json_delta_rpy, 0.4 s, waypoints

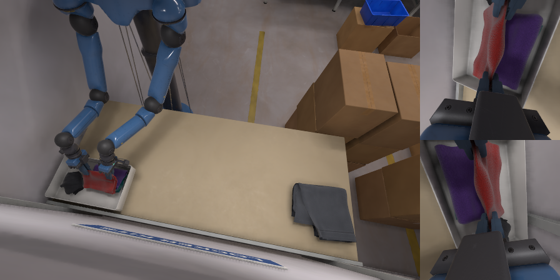R 681 -181 127, 41 17 -89, 91 1 42, 11. L 680 -50 126, 41 -17 -89, -91 -1 -42, 10. Base. Camera 848 526 1186, -41 -7 -91, -18 98 0

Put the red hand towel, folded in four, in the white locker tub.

{"right": {"position": {"x": -12.7, "y": -0.1, "z": -18.8}, "rotation": {"roll": 0.0, "pitch": 8.8, "yaw": 0.0}, "grip": 0.08}, "left": {"position": {"x": -13.0, "y": 0.3, "z": -19.0}, "rotation": {"roll": 0.0, "pitch": 8.8, "yaw": 0.0}, "grip": 0.03}, "base": {"forward": 0.0, "left": 0.5, "turn_left": 0.0}}
